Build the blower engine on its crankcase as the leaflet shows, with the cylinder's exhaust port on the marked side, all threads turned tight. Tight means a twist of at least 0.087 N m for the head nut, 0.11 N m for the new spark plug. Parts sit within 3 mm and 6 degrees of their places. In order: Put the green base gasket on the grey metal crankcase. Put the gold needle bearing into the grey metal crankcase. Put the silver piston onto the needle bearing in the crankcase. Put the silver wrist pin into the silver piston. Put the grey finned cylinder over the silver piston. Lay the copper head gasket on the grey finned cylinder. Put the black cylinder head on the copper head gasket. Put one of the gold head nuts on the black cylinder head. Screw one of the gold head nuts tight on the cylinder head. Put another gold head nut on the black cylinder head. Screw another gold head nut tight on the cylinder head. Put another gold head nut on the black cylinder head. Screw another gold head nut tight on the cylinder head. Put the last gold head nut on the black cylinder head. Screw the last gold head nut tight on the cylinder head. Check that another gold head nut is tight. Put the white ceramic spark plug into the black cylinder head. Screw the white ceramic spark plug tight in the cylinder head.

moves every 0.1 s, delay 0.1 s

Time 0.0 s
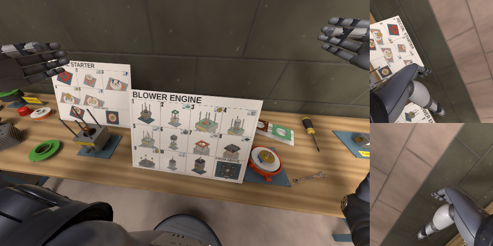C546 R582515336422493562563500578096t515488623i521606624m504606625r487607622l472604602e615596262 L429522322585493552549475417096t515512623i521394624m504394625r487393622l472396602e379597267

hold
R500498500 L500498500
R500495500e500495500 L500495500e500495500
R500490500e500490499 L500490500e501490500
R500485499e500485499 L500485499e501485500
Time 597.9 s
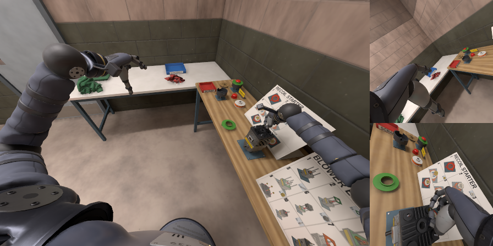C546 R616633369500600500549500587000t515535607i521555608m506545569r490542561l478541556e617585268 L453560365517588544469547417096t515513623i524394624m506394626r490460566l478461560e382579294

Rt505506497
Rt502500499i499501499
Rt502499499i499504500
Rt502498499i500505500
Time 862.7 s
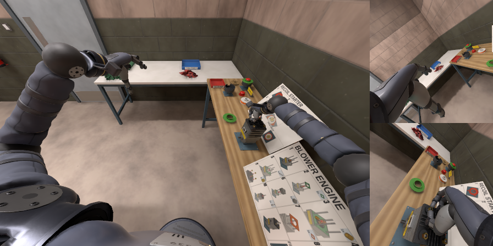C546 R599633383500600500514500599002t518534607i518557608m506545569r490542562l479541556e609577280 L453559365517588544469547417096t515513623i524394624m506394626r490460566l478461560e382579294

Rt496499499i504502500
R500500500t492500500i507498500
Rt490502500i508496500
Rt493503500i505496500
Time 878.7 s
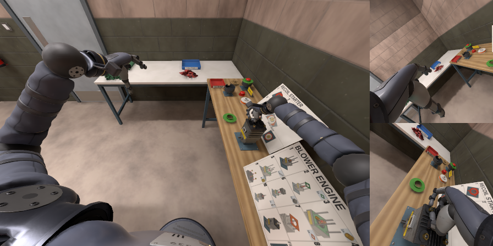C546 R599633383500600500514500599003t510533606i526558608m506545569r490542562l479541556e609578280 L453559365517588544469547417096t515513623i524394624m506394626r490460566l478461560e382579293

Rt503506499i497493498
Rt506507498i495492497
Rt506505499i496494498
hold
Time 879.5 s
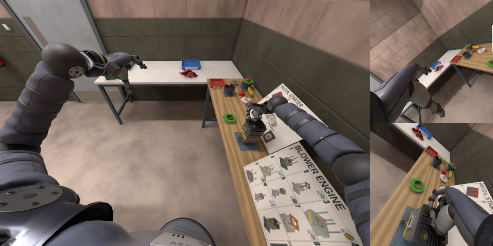C546 R599633383500600500514500599000t512536607i523554609m506545569r490542562l479541556e609577280 L453559365517588544469547417096t515513623i524394624m506394626r490460566l478461560e382579293

Rt506505497
Rt505506497i498495497
hold
Rt502499500i499501500
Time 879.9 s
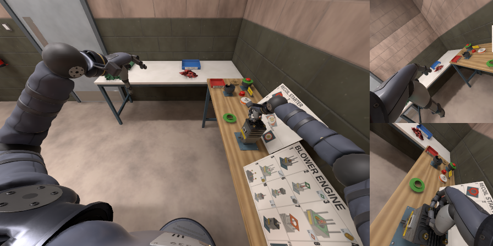C546 R599633383500600500514500599000t517535607i519555609m506545569r490542562l479541556e609577280 L453559365517588544469547417096t515513623i524394624m506394626r490460566l478461560e382579294

Rt501498499i499504499
Rt501498499i499505499
Rt498499499i501503499
Rt494500500i505500500
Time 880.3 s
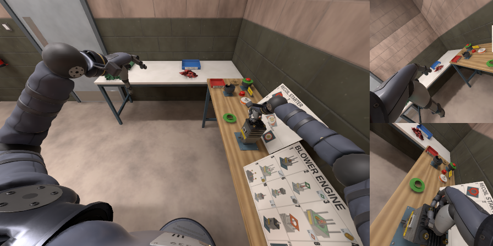C546 R599633383500600500514500599005t518533606i518559608m506545569r490542562l479541556e609578280 L453559365517588544469547417096t515513623i524394624m506394626r490460566l478461560e382579294

Rt491501500i509497500
Rt491502501
Rt495503500i503496500
Rt501505500i499494499
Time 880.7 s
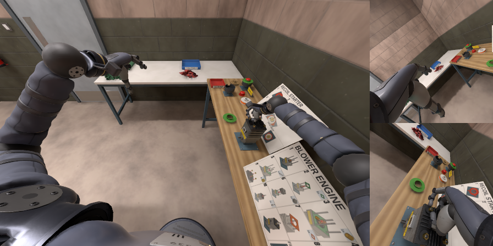C546 R599633383500600500514500599002t509534606i527557608m506545569r490542562l479541556e609577280 L453559365517588544469547417096t515513623i524394624m506394626r490460566l478461560e382579294

Rt505507498i496492498
Rt506506499
Ri496495498
Rt505504498
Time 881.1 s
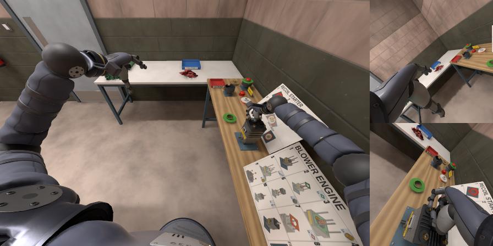C546 R599633383500600500514500599000t510537607i525553608m506545569r490542562l479541556e609577280 L453559365517588544469547417096t515513623i524394624m506394626r490460566l478461560e382579293

Rt505504498
Rt506504497i497495496
Ri497495496
Rt506505497i497495496
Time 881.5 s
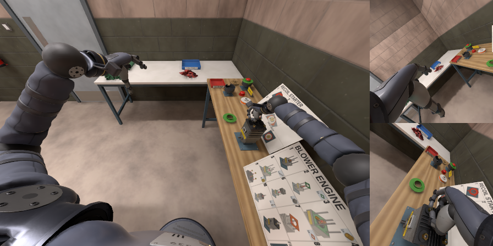C546 R599633383500600500514500599000t513536607i523555609m506545569r490542562l479541556e609577280 L453559365517588544469547417096t515513623i524394624m506394626r490460566l478461560e382579293

Rt505505497
Rt505506497i499494497
Rt502500499i499500499
Rt502499499i499502499
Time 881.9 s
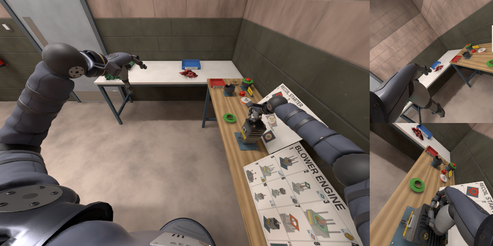C546 R599633383500600500514500599000t517535607i519555609m506545569r490542562l479541556e609577280 L453559365517588544469547417096t515513623i524394624m506394626r490460566l478461560e382579294

Rt501498499i499505499
Rt500498500i500504500
R500500500t496499500i504502500
Rt492500500i507499500
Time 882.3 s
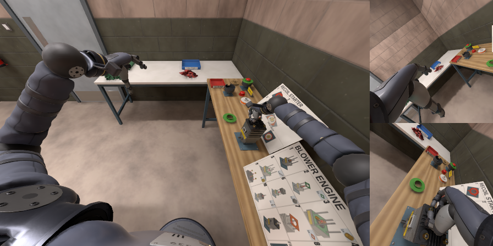C546 R599633383500600500514500599005t518532606i519560608m506545569r490542562l479541556e609578280 L453559365517588544469547417096t515513623i524394624m506394626r490460566l478461560e382579294

Rt490502500i508496500
Rt493503500i505496500
Rt499504500i501494500
Rt504507499i497493498
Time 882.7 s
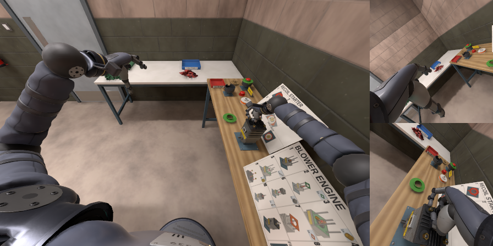C546 R599633383500600500514500599001t508534606i527556608m506545569r490542562l479541556e609578280 L453559365517588544469547417096t515513623i524394624m506394626r490460566l478461560e382579294

Rt505508498i495492497
Rt505505499
Ri496495497
Rt506503498
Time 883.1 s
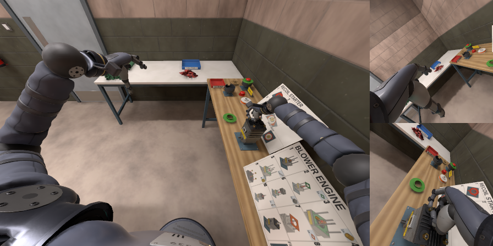C546 R599633383500600500514500599000t510538607i525554609m506545569r490542562l479541556e609578280 L453560365517588544469547417096t515513623i524394624m506394626r490460566l478461560e382579293

hold
Rt506503498i497496496
Rt507503498
Ri497496496
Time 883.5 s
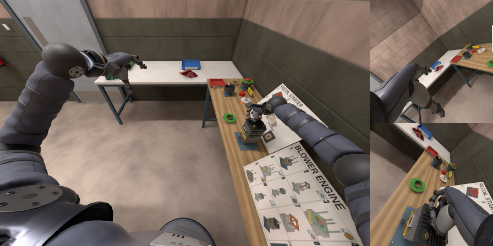C546 R599633383501600500513500599000t513536606i522554609m506545569r490542562l478541556e609578280 L453559365517588544469547417096t515513623i524394624m506394626r490460566l478461560e382579294

Rt505505497
Rt504505498
Rt501504498i500497497
Rt501500499i500501498
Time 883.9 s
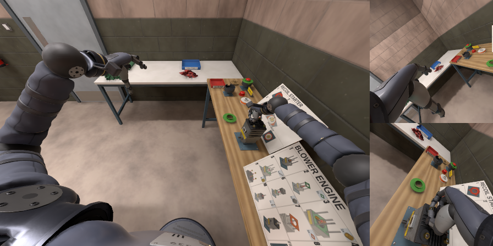C546 R599633383498600500514500599000t519535606i519554609m506545569r490542562l478541556e609578280 L453559365517588544469547417096t515513623i524394624m506394626r490460566l478461560e382579294

Rt500497500i499506499
hold
R499499502500499497500
hold
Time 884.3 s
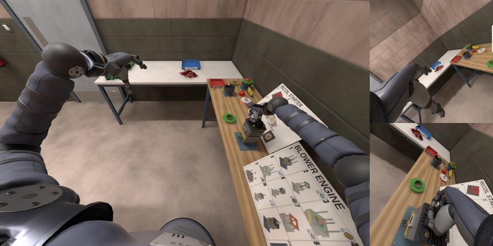C546 R599633383498600501515500599003t519533606i519558608m506545569r490542562l478541556e609578280 L453559365517588544469547417096t515513623i524394624m506394626r490460566l478461560e382579294

Rt499499500i500501500
Rt500501500
Rt499500500i500501500m500500502r500500501
Rt499499500i499503500r500500502l500499501
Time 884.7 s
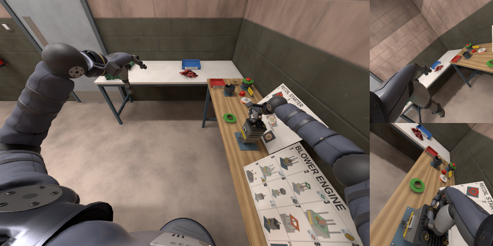C546 R599633383500600500514500599005t518532606i519560608m506545569r490542562l479541556e609578280 L453560365517588544469547417096t515513623i524394624m506394626r490460566l478461560e382579293

Rm500500502l500500502
Rt499505500i500495500m500499504r500498504l500498503
Rt500505500i501495500r500498503
hold
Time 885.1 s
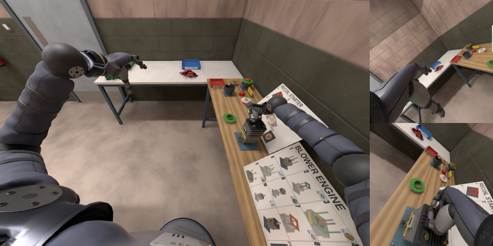C546 R599633383500600500514500599004t517533606i518560608m506544573r490541565l478540559e609578280 L453560365517588544469547417096t515513623i524394624m506394626r490460566l478461560e382579293

Rt501498500i501495500
Ri500495500
Rt500499499i500499499
Rt500503499i500498498m500500499r500500499l501500499
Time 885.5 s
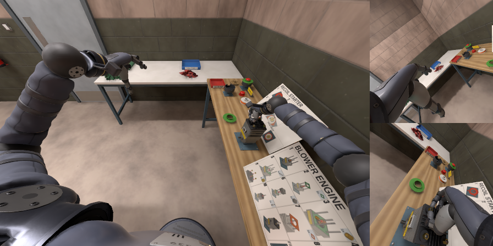C546 R599633383500600500514500599003t518532607i519555609m506544574r490540566l478539559e609578280 L453559365517588544469547417096t515513623i524394624m506394626r490460566l478461560e382579293

Rt500505498i500498498m500500497r500500497l501500497
hold
Rt501505498i501496498m500500497r500500497
Ri501495498m500500497r500500497l501501498
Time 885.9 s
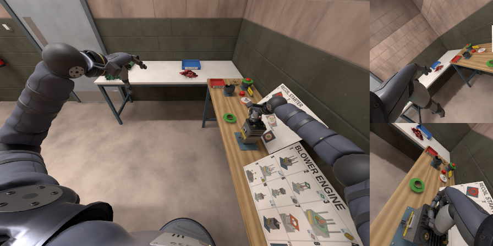C546 R599633383500600500514500599000t518534606i519556607m506544571r490540563l479539557e609578280 L453559365517588544469547417096t515513623i524394624m506394626r490460566l478461560e382579294

Rm500500497l501501498
Rt500504498m500500497r500500497l500501498
Rm500500497r500500497l500500498
hold
Rm500500497r500501497l500501498
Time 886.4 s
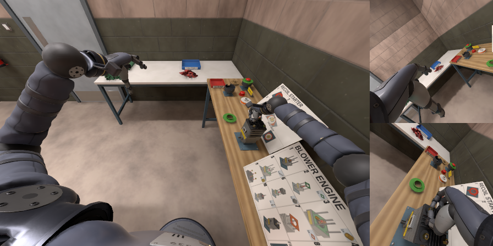C546 R599633383500600500514500599000t518534606i519555608m506544567r490540560l479540554e609578280 L453559365517588544469547417096t515513623i524394624m506394626r490460566l478461560e382579294

hold
hold
Rm500501498r500501499l500501499
hold
hold
Rr499501499
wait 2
Ri501497498m500500501r500500501l500500501
Rt500499500i500503500m500500502r500499502
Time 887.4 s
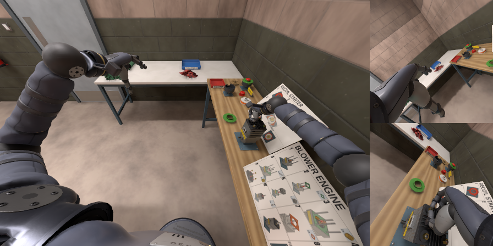C546 R599633383500600500514500599001t518534606i519555608m506545563r490542556l478542551e609578280 L453559365517588544469547417096t515513623i524394624m506394626r490460566l478461560e382579294

Rt500498500i501505500m500500503r500499503l500499502
Rt498498500i503504500l501499502
Rt494500500i506501500m500500502r500500502l501499502
Rt491501500i507497500m500500502r500500502
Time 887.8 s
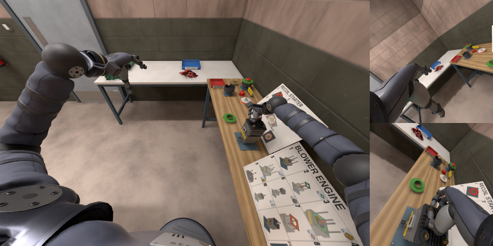C546 R599633383500600500514500599005t518533606i520559608m506545566r490541559l478541553e609578280 L453559365517588544469547417096t515513623i524394624m506394626r490460566l478461560e382579294

Rt492502500i506497500l500500501
Rt497503500i502496500m500500502l500500501
Rt502506499i498494499r500500501
Rt505508498i495492498
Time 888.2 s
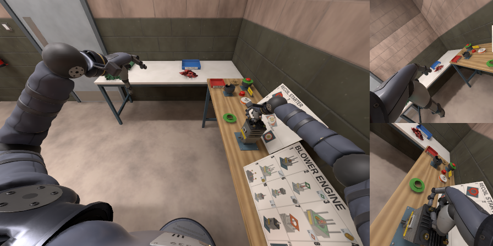C546 R599633383500600500514500599002t509534606i528557608m506545568r490541561l478541555e609578280 L453559365517588544469547417096t515513623i524394624m506394626r490460566l478461560e382579294

Rt506506499r500500501l501500501
Rm500500501
Rt505504498i497495497
Rt505504497
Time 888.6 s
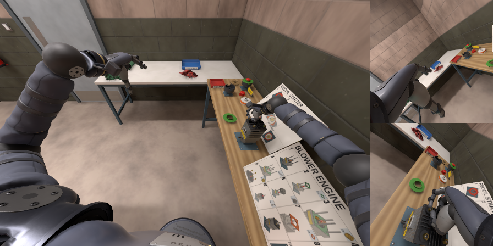C546 R599633383500600500514500599000t511537607i525554609m506545569r490541562l479541556e609578280 L453559365517588544469547417096t515513623i524394624m506394626r490460566l478461560e382579294

Rt505504497i496495496r500500501
Rt506505497
Rt506505497i497495496
Rt505506497i498495497
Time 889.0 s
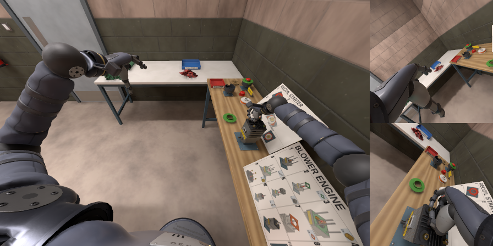C546 R599633383500600500514500599000t514535607i522555609m506545569r490541563l479541556e609578280 L453560365517588544469547417096t515513623i524394624m506394626r490460566l478461560e382579293

Rt504505497
Rt502499499i499501499
Rt502498499i499504499
Rt501497499i499505499
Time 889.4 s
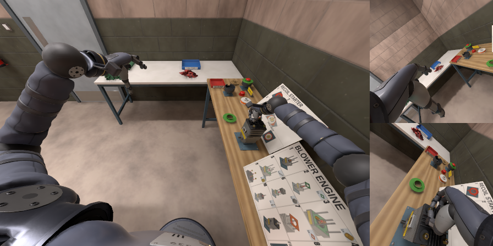C546 R599633383500600500514500599000t518535606i519555608m506545570r490541563l479541556e609578280 L453559365517588544469547417096t515513623i524394624m506394626r490460566l478461560e382579294

Rt499498500i501504500
Rt495499500i505501500
Rt491501500i508498500
Rt490502500i508497500
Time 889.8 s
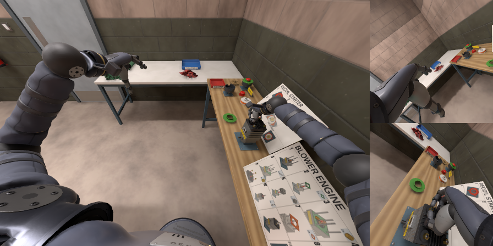C546 R599633383500600500514500599005t518533606i520560607m506545570r490541563l479541556e609578280 L453559365517588544469547417096t515513623i524394624m506394626r490460566l478461560e382579294

Rt494503500i504496500
Rt499504499i499495499
Rt504507499i496492498
Rt505507499i495492498
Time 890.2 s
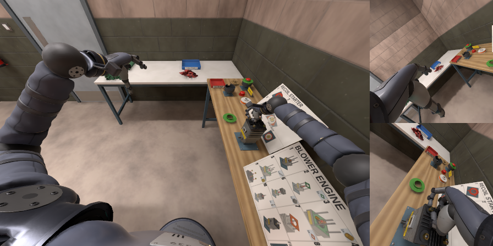C546 R599633383500600500514500599000t509535606i527555607m506545570r490541563l479541556e609578280 L453559365517588544469547417096t515513623i524394624m506394626r490460566l478461560e382579294

Rt505504499i497495498
hold
Rt505504498i497495497
hold
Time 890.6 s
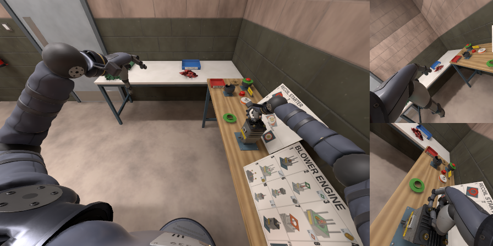C546 R599633383500600500514500599000t511537606i525553608m506545570r490541563l479541556e609578280 L453559365517588544469547417096t515513623i524394624m506394626r490460566l478461560e382579294

Rt505505498
Ri497495497
Rt505505497
hold
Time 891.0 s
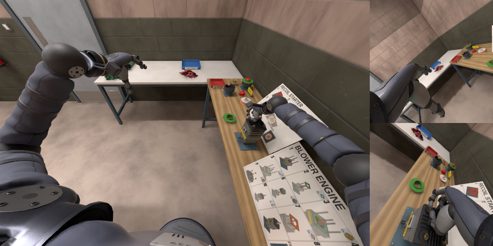C546 R599633383500600500514500599000t513536607i524554609m506545570r490541563l479541556e609578280 L453559365517588544469547417096t515513623i524394624m506394626r490460566l478461560e382579294

Ri498495496
Rt500499499i500502499
Rt499498499i501504499
Rt498498500i502504500
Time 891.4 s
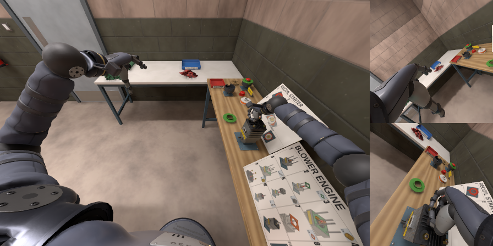C546 R599633383500600500514500599000t515535606i522555608m506545570r490541563l479541556e609578280 L453560365517588544469547417096t515513623i524394624m506394626r490460566l478461560e382579294

Rt497499500i503502500
Rt496500500i504499500
Rt495501500i504498500
Rt496502500i502497500
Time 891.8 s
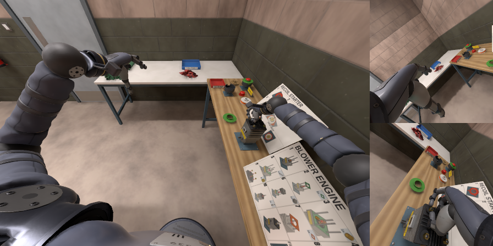C546 R599633383500600500514500599004t512533606i525559608m506545570r490541563l479541556e609578280 L453559365517588544469547417096t515513623i524394624m506394626r490460566l478461560e382579293

Rt500503500i500496499
Rt504506499i497494498
Rt505507498i495492497
Rt505505499i496494498
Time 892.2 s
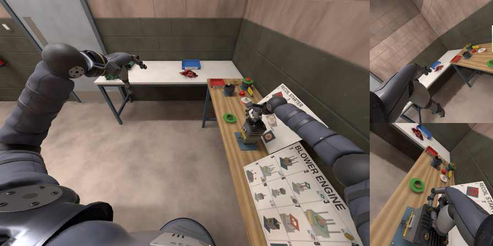C546 R599633383500600500514500599000t510536606i527554607m506545570r490541563l479541556e609578280 L453559365517588544469547417096t515513623i524394624m506394626r490460566l478461560e382579294

hold
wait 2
Rt504505498
Ri497495497
hold
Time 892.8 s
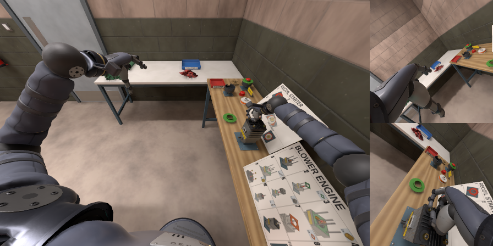C546 R599633383500600500514500599000t511536607i525554608m506545570r490541563l479541556e609578280 L453559365517588544469547417096t515513623i524394624m506394626r490460566l478461560e382579294

hold
Rt504505498
Rt503505497
Rt500501498i500498498
Rt498499499i503502499
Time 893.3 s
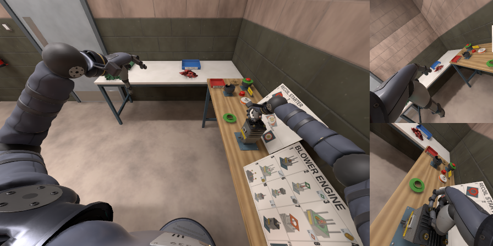C546 R599633383500600500514500599000t512536607i524554608m506545570r490541563l479541556e609578280 L453560365517588544469547417096t515513623i524394624m506394626r490460566l478461560e382579294

Rt498498499i503503499
Rt501498500i501504500
Rt505497500i497504500
Rt507498500i493503500
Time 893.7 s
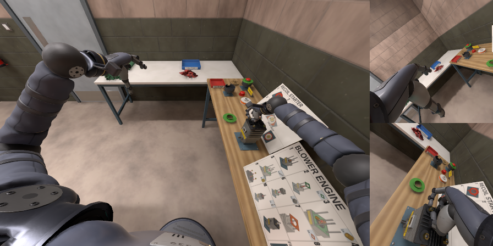C546 R599633383500600500514500599002t510534606i526557608m506545570r490541563l479541556e609578280 L453559365517588544469547417096t515513623i524394624m506394626r490460566l478461560e382579294

Rt507498500
Rt499500500i500501500m500500501
Rt501499501i498503500m500499504r500500502l500499502
Rr500499503l500498503
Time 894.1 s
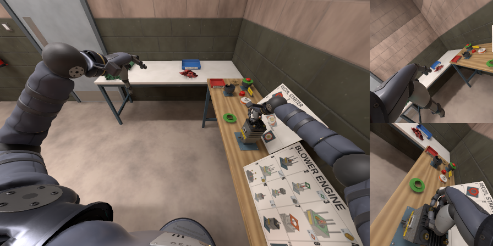C546 R599633383500600500514500599005t516532606i521560608m506545570r490541563l479541556e609578280 L453559365517588544469547417096t515513623i524394624m506394626r490460566l478461560e382579293

Rt502503500i497496500m500499504l500498503
Rt501505500i499495500l500499502
Rm500500501
Rt500499500i500495500
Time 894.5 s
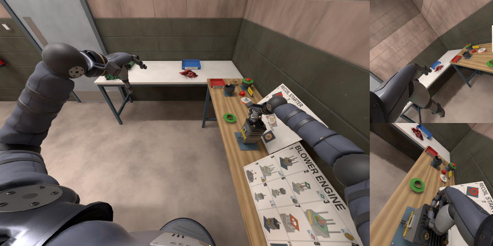C546 R599633383500600500514500599002t517534607i519558608m506543574r490540566l479539559e609578280 L453559365517588544469547417096t515513623i524394624m506394626r490460566l478461560e382579294

Ri500495500
Rt500500499i500499499
Rt501504498i501498498m500500498r500501498l500501498
Rt501503499i500500499m500500497r500500497l501500497
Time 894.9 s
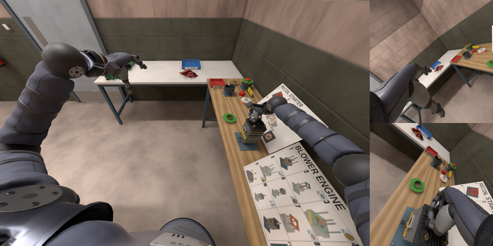C546 R599633383500600500514500599002t517533606i519556608m506544574r490540566l479539560e609578280 L453560365517588544469547417096t515513623i524394624m506394626r490460566l478461560e382579293

Rm500500497l501500497
Rm500500497r500500497l501500498
Rt500503499i500498499m500500497l500501498
Rm500500497r500501498
hold
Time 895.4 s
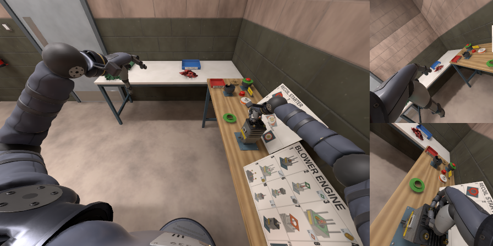C546 R599633383500600500514500599001t517534606i519556608m507544570r490540562l479539556e609578280 L453559365517588544469547417096t515513623i524394624m506394626r490460566l478461560e382579294

hold
hold
Ri501497499
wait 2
Rm500500499r500501499l500500499
hold
R500500500
Rm500500499r500500499
hold
Ri500497498r500500499l500501499
Rt501504498m500500499
Rr500501499
Rt501505498i501496498m500500501r500500501l500500501
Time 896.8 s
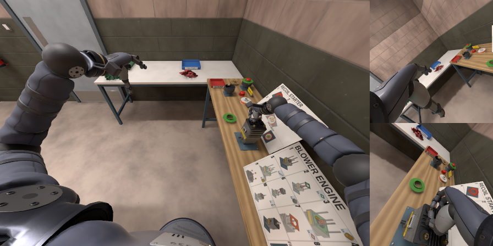C546 R599633383500600500514500599001t517534606i519556608m507544567r490542559l478541553e609578280 L453559365517588544469547417096t515513623i524394624m506394626r490460566l478461560e382579294

Rt500500499i500502499m500500502r500499502l500499502
Rt500498500i501505500m500500503r500499503
Rt498498500i503504500m500500503r500500503l500499502
Rt494499500i506501501m500500503l501500502
